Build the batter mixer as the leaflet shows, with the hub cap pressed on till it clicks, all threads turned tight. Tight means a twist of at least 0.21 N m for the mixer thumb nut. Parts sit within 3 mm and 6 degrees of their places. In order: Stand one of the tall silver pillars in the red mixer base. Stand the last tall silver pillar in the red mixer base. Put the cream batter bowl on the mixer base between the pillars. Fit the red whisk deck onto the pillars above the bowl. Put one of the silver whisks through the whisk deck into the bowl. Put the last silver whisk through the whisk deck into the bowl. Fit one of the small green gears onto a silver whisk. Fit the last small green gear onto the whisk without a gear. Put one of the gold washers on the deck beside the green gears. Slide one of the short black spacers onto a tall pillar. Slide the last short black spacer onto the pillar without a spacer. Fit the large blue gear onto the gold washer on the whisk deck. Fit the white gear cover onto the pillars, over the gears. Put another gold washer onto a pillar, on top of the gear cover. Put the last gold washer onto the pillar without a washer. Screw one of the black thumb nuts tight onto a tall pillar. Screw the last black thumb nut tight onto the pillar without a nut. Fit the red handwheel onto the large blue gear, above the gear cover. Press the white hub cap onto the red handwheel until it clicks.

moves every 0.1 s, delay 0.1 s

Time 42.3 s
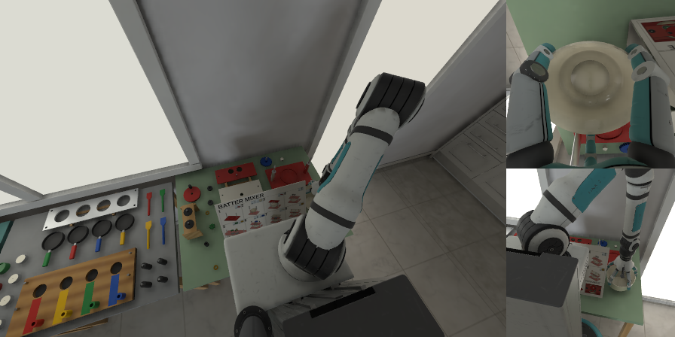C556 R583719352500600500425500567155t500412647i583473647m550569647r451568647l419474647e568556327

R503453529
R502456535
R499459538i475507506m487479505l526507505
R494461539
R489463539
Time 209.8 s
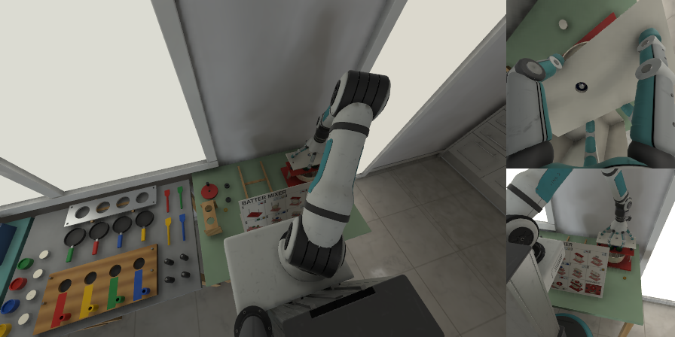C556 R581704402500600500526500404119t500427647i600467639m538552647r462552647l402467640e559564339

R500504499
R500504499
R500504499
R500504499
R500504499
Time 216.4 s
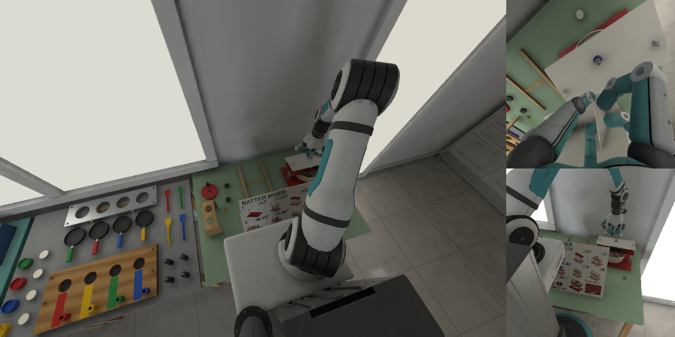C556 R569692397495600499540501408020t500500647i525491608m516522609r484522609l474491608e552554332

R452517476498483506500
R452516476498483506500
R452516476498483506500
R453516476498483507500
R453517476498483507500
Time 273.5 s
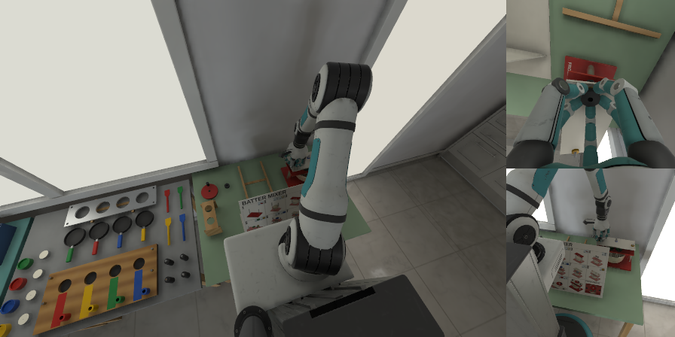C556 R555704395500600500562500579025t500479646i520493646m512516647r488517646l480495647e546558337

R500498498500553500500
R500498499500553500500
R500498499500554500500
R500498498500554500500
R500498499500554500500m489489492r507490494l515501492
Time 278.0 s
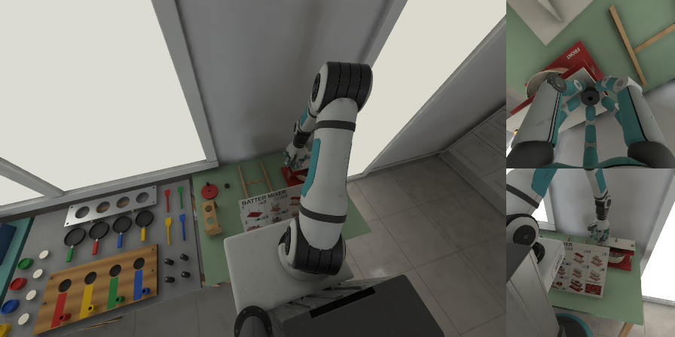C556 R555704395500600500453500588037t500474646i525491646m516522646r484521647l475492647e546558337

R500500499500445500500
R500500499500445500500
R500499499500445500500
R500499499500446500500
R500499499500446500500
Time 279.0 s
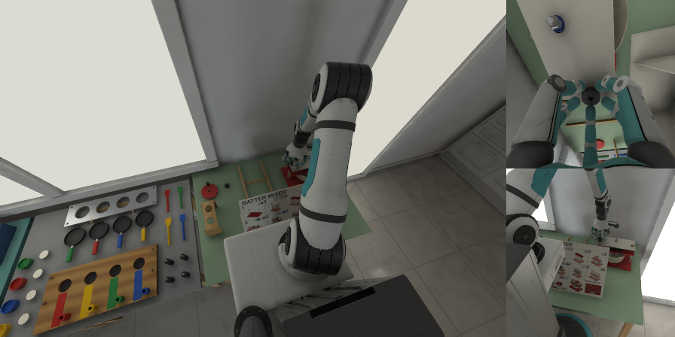C556 R555704395500600500440500420037t500474646i525491646m516522646r484521647l475492647e546558337

R500500498500478500500
R500500498501491501500
hold
R501499499500500500500
hold
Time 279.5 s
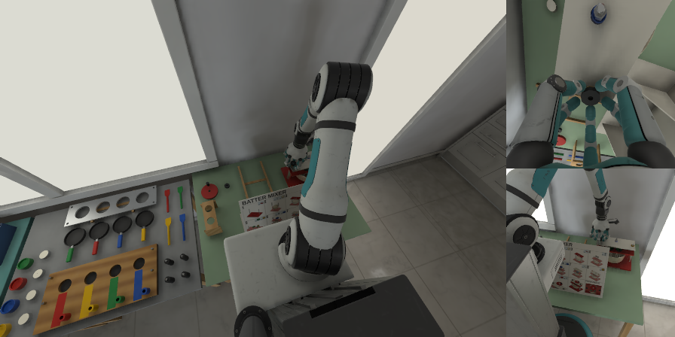C556 R555704395500600500466500406037t500474646i525491646m516522646r484521647l475492647e546558337

hold
hold
hold
R500500499
hold
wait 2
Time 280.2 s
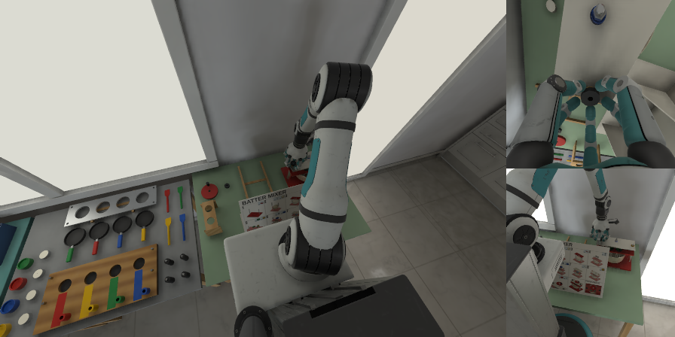C556 R555704395500600500466500406037t500474646i525491646m516522646r484521647l475492647e546558337

R500500499500501500500t500503500i497502500m498498500r502497500l504501500
R500500499500506500500t500505500i496502500m496495500r503496500l505501500
R500499499500523500500i496502500m495493500r503496500l505501500
R500499499500542500500t500499500i495502500m497496500r503496500l505502500
R501499498500551500500t500499500i499500500r503496500l505502500
R500499499500553500500t500504498i495502497m497497497r503496497l505501497
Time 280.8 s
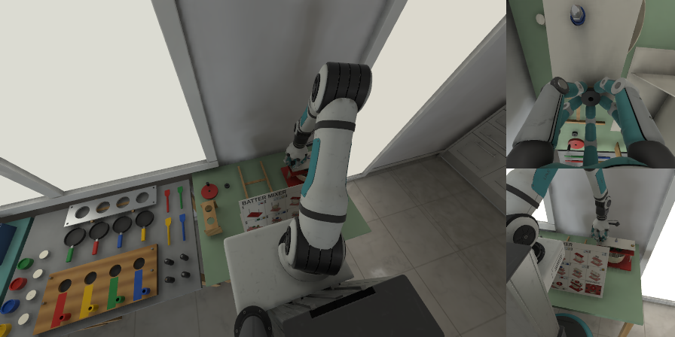C556 R555704395500600500430500429029t500476647i521492647m513517647r487518647l479494647e546558337

R500499499500554500500t500509497i490504494m494493495r506491494l511502494
R501500499500554500500t500511495i486505492m492490493r508489492l515503491
R501499499500553500500
R500498499500553500500l514502493
R500498499500554500500
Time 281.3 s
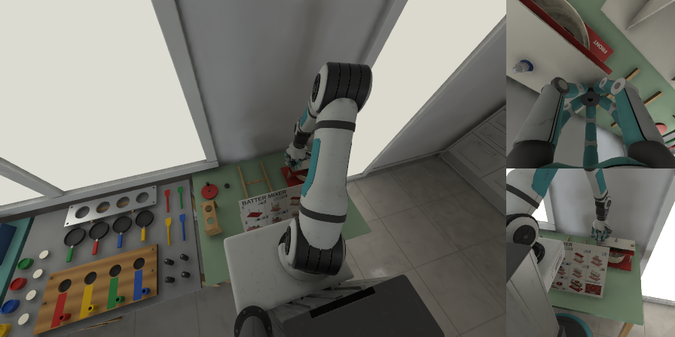C556 R555705395500600500402500518025t500479646i520493646m512516646r489517646l480496646e546558337

R500498498500554500500
R500498498500553500500
R500498498500553500500
R500498498500554500500
R500498498500554500500
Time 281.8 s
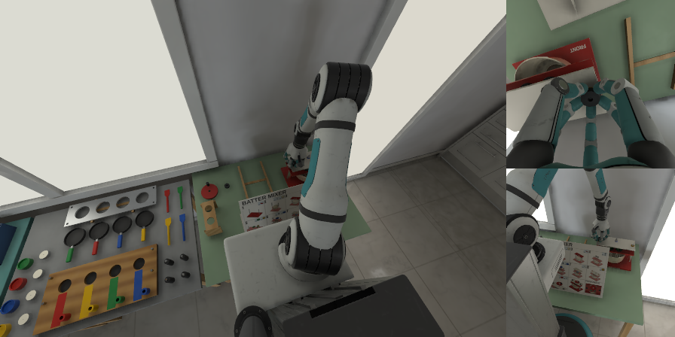C556 R555705395500600500461500592025t500479646i520493646m512516646r489517646l480496646e546558337

R500498498500553500500
R500498498500553500500
R500498498500554500500
R500498498500554500500m491491494
R500498498500553501500
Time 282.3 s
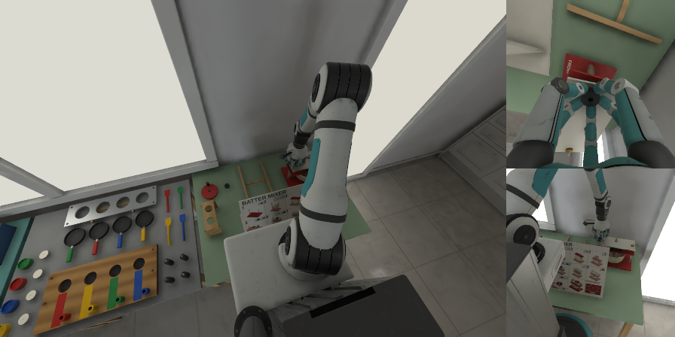C556 R555705395500600500555500584025t500479646i520493646m512516646r489517646l480496646e546558337

R500498498500553501500
R499498498500554500500
R499498498500554500500
R499498499500553500500
R499498499500553500500
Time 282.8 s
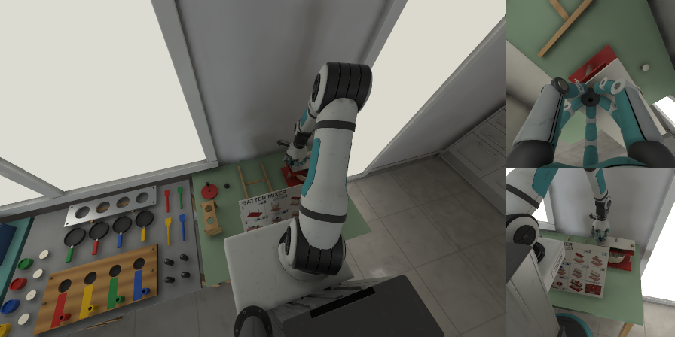C556 R555705395500600500600500501025t500479646i520493646m512516646r489517646l480496646e546558337

R499498499500553500500
R499498499500554500500
R500498499500554500500
R499498499500553500500
R499498499500553500500
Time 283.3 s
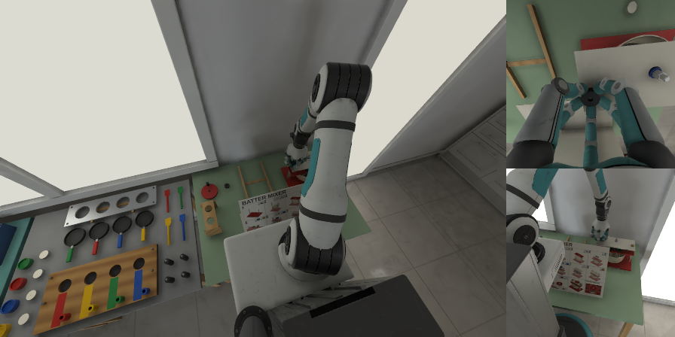C556 R555705395500600500556500417025t500479646i520493646m512516646r489517646l480496646e546559337

R500498499500550500500
R500498499500532500500
R500498499500512500500
Rt500508496i489503495m491493494r505491495l511500495
Rt500506497i491503496m492495495r504493496l509499496
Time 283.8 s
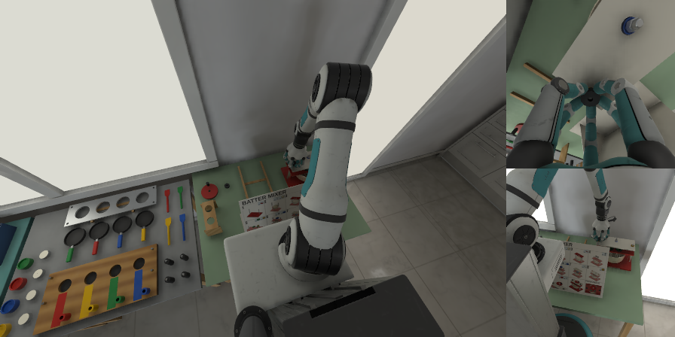C556 R555705395500600500502500400025t500479646i520493646m512516646r489517646l480496646e546559337

hold
Rm493494496l509500496
R499497499i491502496
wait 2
Ri492502496m494494496r505494496l508501496
R500497499500499500500t500502499i497501499m498498499r502498499l503500499
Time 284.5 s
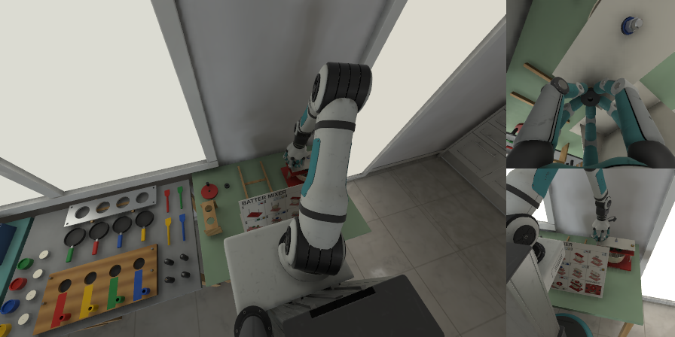C556 R555705395500600500502500400026t500479646i521493646m512517646r488517646l479495647e546558337

R500497499500498500500t500499500i501500500m500501500r500501500l499500500
R499497499501496500500r500501500
R499497499501490500500t500499500i501500500m501501500r500501500l499500500
R500498499500481500500t500499500r499501500l499499500
R500499499500466500500t500497500i502499500m501502500r498502500l497499500
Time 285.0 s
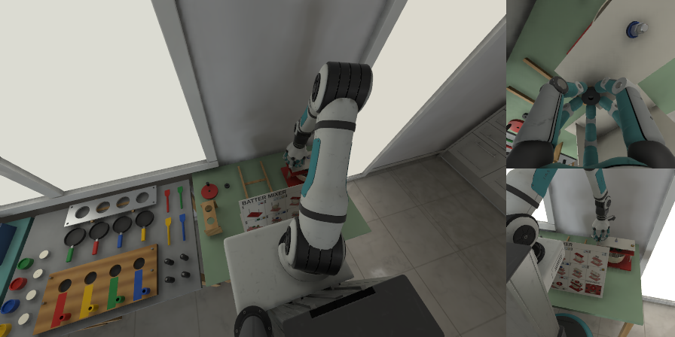C556 R555704395500600500518500402030t500477646i523493647m513518646r487519647l478495647e546558337

R500500499500453500500i502499499
R500500499500447500500t500499500
R501499499500446500500i501499500
R501499499500446500500m501500499
R500499499500445500500m501500500r499501500l499499500
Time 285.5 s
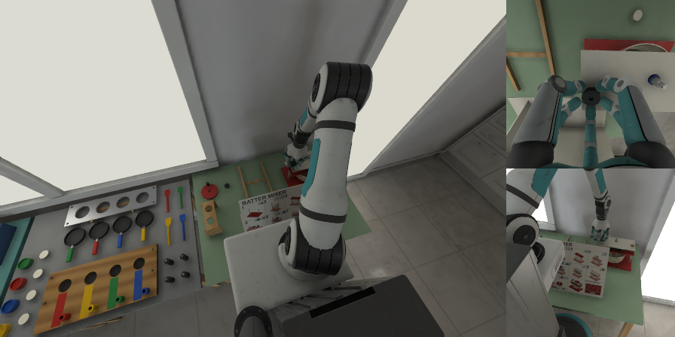C556 R555704395500600500590500456034t500475646i525492646m514520646r485520647l476494647e546558337

R500499499500445500500t500499500m501501500
R500499499500445500500m501501501l499498500
R500499499500445500500
R500499499500445500500l500499500
R501499499500446500500
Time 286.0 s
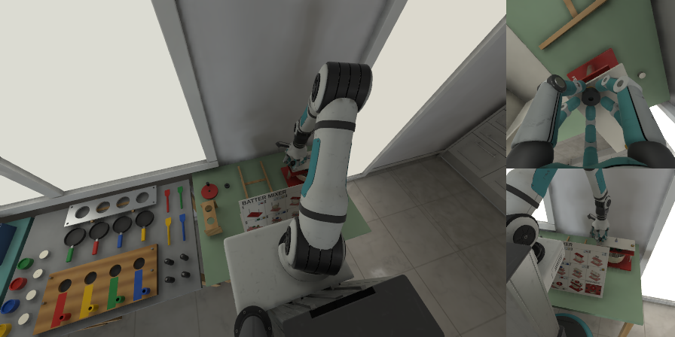C556 R555704395500600500585500553036t500474646i525492647m515521647r485521647l475492647e546558337

R501500499500446500500
R500500499500445500500
R500499499500445500500
R500499499500445500500
R500499499500446500500
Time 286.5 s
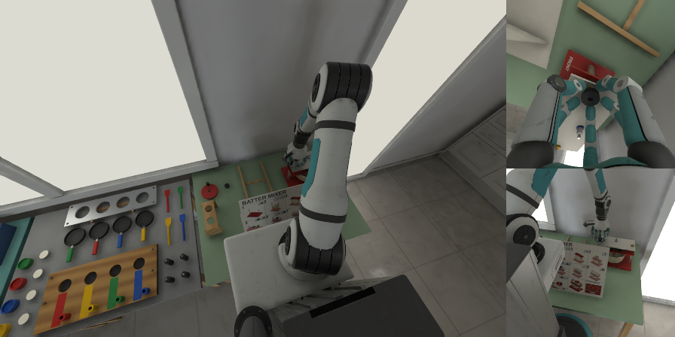C556 R555704395500600500501500600036t500474646i525492647m515521647r485521647l475492647e546558337

R500499499500446500500
R500499499500445500500
R501499499500445500500
R501499499500445500500
R500499499500445500500
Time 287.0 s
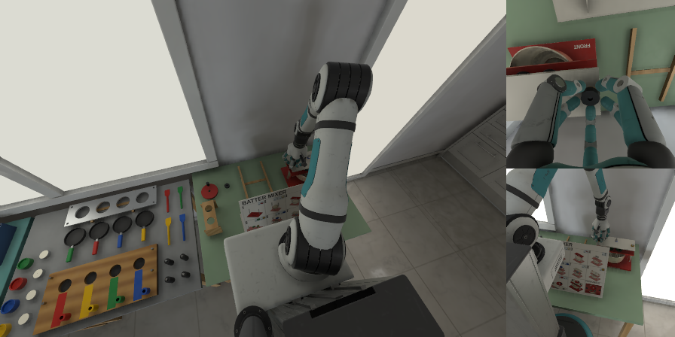C556 R555704395500600500416500554036t500474646i525492647m515521647r485521647l475492647e546558337

R500499499500445500500
R500499499500446500500
R500499499500446500500
R500499499500445500500
R500499499500445500500
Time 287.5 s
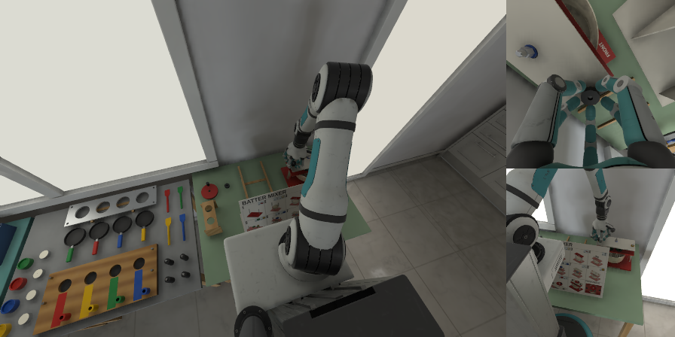C556 R555704395500600500409500458036t500474646i525492647m515521647r485521647l475492647e546558337

R500500499500445500500
R500500499501448500500
R501500499501462500500
R501499499500479500500
R500500499500491500500
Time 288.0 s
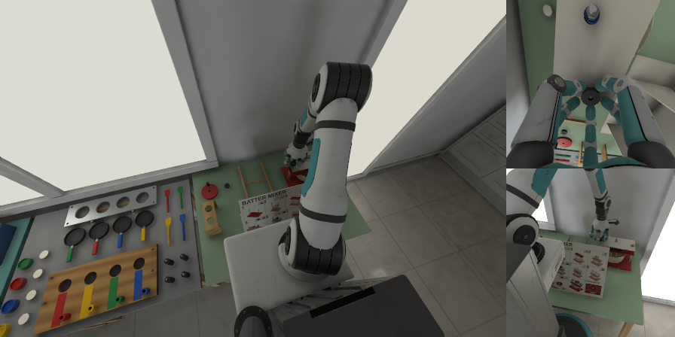C556 R555704395500600500464500407036t500474646i525492647m515521647r485521647l475492647e546558337

hold
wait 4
R501499499
R501500499
hold
hold
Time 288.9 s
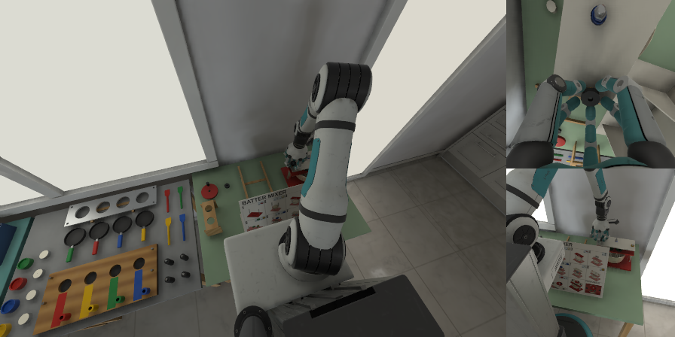C556 R555705395500600500466500406036t500474646i525492647m515521647r485521647l475492647e546559337

hold
R500499499500501500500t500503500i497501500m498497500r502497500l504501500
R500499499500505500500t500504500i495502500m497495500r503496500l505502500
R500499499500523500500t500504500r503496500l505502500
R500499499500542500500t500504501i495502500m497495500r503496500l505502500
R500499499500552500500t500501500i499500499m499499499r501499499l502500499
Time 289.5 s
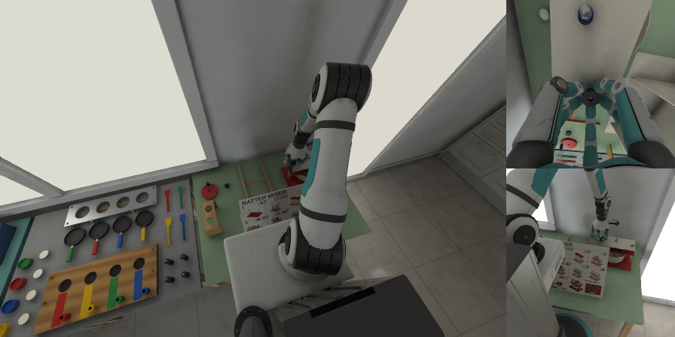C556 R555705395500600500438500422029t500478647i521493647m513517647r487519647l479494647e546558337

R500499499500553500500t500503498i494503497m496495497r504494497l506501497
R500499499500553500500t500507495i489505493m492491493r506489493l511503493
R501499499500554500500t500509494i486506492m491489492r508487492l514504492
R501499499500554500500t500509496i487506493m491490493l513503493
R500498499500553500500m492490494
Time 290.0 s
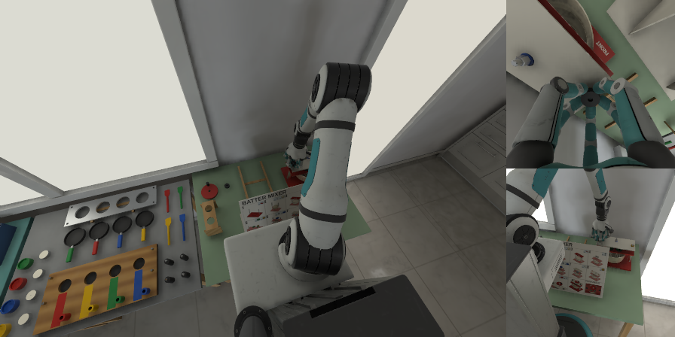C556 R555705395500600500400500509026t500479645i520493646m512516646r488517646l480494646e546559337

R500498499500553500500t500508497
R500498499500554500500t500508496
R500498498500554500500
R500498498500553500500
R500498498500553500500
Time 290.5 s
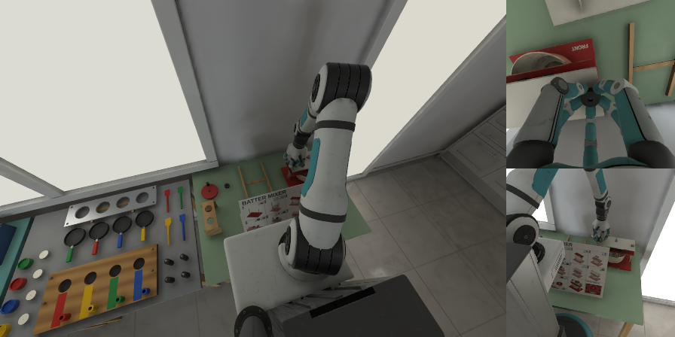C556 R555705395500600500451500587026t500479646i520493646m512516646r488517646l480494646e546559337

R500498498500554500500
R500498498500554500500
R500498498500553500500
R500498498500553500500i488507494r507488493l513502494
R500498498500554500500
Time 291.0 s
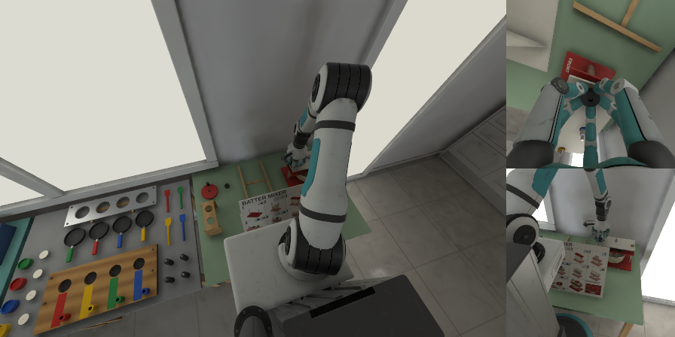C556 R555705395500600500546500589026t500479646i520493646m512516646r488517646l480494646e546559337

R500498498500554500500
R500498499500553500500
R500498499500553500500
R500498498500553500500
R500498498500554500500
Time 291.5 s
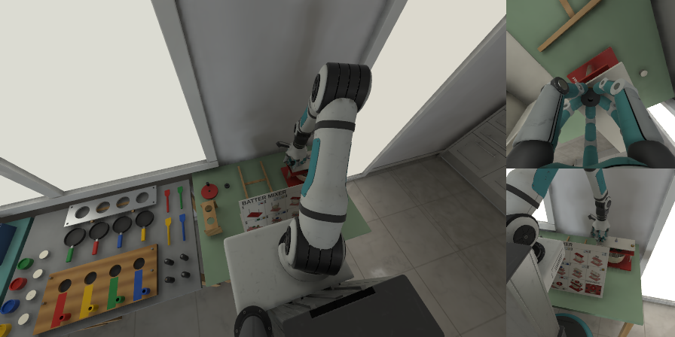C556 R555705395500600500599500512026t500479646i520493646m512516646r488517646l480494646e546559337

R500498499500554500500
R500498499500553500500
R500498499500553500500
R500498499500554500500
R500497499500554500500
